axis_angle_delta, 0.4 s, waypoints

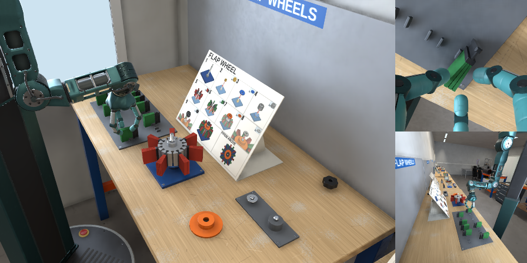R 198 235 59, 0 0 -100, 82 -57 0, 33, tips 0 -25 152, 22 13 152, -22 13 152. Base. Camera 833 -650 765, -31 77 -56, 93 37 0

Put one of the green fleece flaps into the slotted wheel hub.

position: 0.0 0.0 -0.8; rotation: 0.67 -0.60 -0.43 0.2; gripper: 2.1; thumb: 0.0 0.8 0.0; index: -0.6 -0.3 0.0; middle: 0.5 -0.3 0.0
